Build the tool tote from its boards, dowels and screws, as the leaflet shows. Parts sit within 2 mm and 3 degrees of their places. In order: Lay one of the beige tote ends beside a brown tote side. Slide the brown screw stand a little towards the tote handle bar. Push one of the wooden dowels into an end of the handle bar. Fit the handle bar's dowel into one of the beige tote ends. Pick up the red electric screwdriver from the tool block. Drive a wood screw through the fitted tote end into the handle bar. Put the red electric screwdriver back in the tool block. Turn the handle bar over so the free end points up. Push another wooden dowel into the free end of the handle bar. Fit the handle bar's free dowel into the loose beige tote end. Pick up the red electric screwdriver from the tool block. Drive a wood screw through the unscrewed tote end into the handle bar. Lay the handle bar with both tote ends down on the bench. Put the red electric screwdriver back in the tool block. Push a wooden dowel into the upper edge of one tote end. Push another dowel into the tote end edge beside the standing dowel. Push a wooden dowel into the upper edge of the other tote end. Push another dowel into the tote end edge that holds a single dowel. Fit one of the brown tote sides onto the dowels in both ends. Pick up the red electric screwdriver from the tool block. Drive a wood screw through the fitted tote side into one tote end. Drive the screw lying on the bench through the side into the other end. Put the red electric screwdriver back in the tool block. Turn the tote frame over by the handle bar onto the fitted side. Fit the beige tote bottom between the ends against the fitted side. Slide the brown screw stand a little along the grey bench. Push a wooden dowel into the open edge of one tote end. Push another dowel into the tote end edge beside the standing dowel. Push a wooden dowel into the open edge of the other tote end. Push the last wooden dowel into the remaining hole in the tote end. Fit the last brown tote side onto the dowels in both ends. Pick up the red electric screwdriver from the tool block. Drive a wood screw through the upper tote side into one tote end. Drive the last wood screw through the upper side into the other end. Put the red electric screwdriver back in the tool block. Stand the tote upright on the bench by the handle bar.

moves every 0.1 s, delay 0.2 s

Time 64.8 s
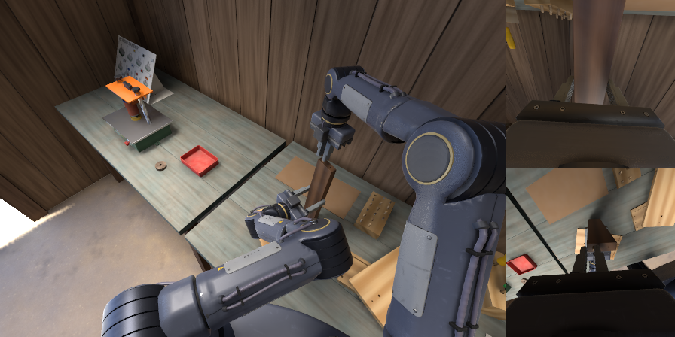C550 R554629366501600498552498415013e563552290 L558670361588499548452500588060e536613290 E512549

R522489486501500500512
R533501479
R541506475500500500507
R548509471
R551510469500500500506
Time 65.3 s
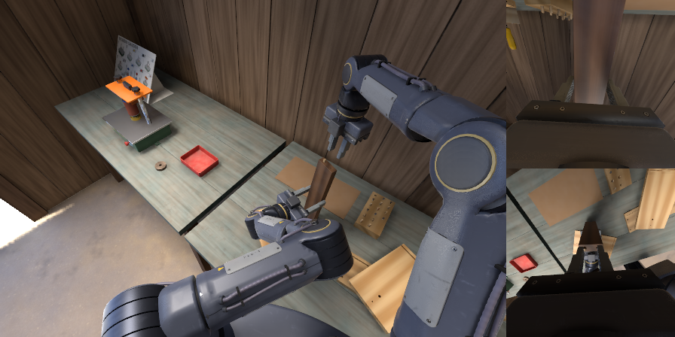C550 R565622359501600500552500415031e570546281 L558671361588499548452500588060e536613290 E512549

R552510469
R553510468500500500506
R552510469
R553511468499499500506
R553511468499496500500
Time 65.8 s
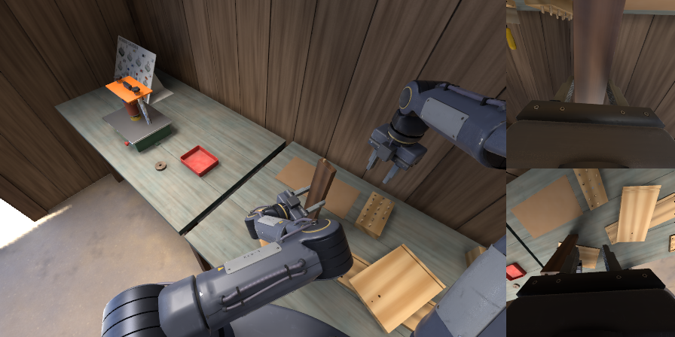C550 R593628343500600500552500415044e582543269 L558671361588499548452500588060e536613290 E512549

R553510468500493499505
R549509470500492499500
R544508473500491500503
R537507478500492500500
R533506480500492499506
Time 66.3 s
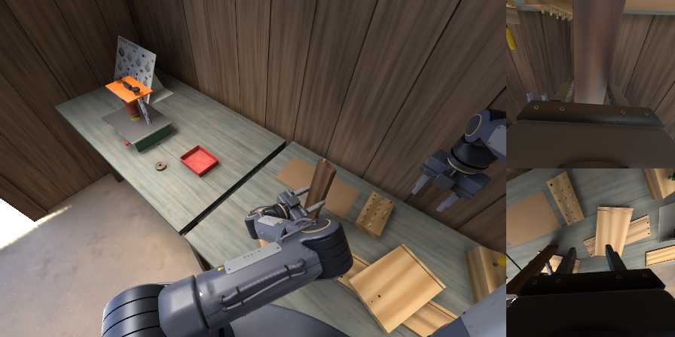C550 R621634327500600500561500420058e590544262 L558671361588499548452500588060e536613290 E512549

R537507477500491499500
R545508473500491500500
R550510470500490500500
R552510469500489499500
R552509469500488499500
